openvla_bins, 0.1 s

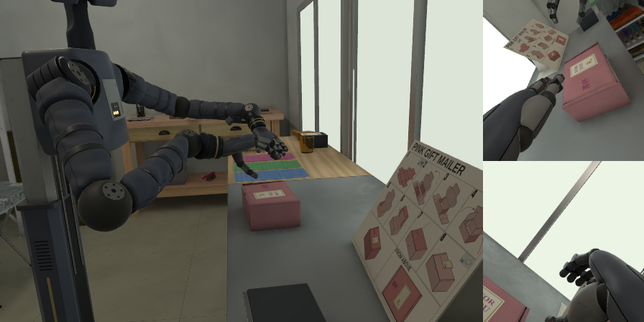R 61 10 1036, 67 67 33, 70 -71 4, 59, tips 15 10 125, 21 84 125, 4 84 125, -12 85 122, -27 88 110. L 85 5 1367, 13 99 3, -34 2 94, 30, tips 56 -104 75, 27 -143 97, 4 -153 102, -18 -145 98, -40 -123 85. Base. Camera 442, -6 -97 -22

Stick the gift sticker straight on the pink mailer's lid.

127 128 127 127 128 129 165 128 128 128 128 128 128 128 128 128 128 128 128 128 128 128 128 128 128 128 128 128 79 128 128 128 128 128 128 128 128 128 128 128 128 128 128 128 128 128 128
